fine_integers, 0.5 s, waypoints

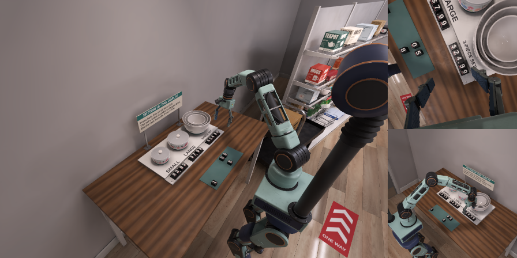R 513 -283 176, 3 13 -99, 99 -15 1, 104. Base. Camera 50 694 944, 46 -63 -62, -81 -59 1
51273,-28281,17578,-23211,-19956,-1703,10363,0,0,0

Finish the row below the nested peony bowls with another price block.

47638,-25627,21067,-23641,-18174,-2856,13800,-3,1,0
